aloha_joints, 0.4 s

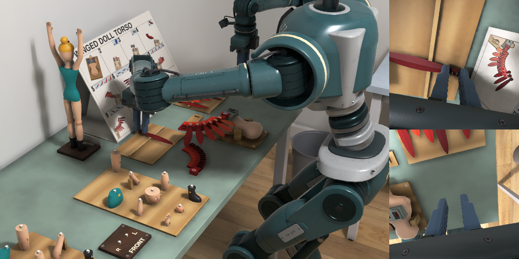R joints 80 55 -80 132 87 -96 76, 334 -187 139, 0 0 -100, 0 -100 0, 22. L joints 80 30 -96 84 -100 76 -34, 520 135 28, 6 0 -100, 100 -1 6, 17. Torso joints 313. Base. Camera -338 1396 909, 41 -76 -50, -88 -47 1
[1.403, 0.519, -1.681, 1.466, -1.748, 1.329, -0.602, 0.15, 1.404, 0.960, -1.389, 2.298, 1.526, -1.668, 1.329, 0.20, 0.313, 0.000, 0.000, 0.000]

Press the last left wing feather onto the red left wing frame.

[1.404, 0.520, -1.681, 1.466, -1.748, 1.329, -0.602, 0.10, 1.404, 0.959, -1.389, 2.299, 1.526, -1.668, 1.330, 0.20, 0.313, 0.000, 0.000, 0.000]
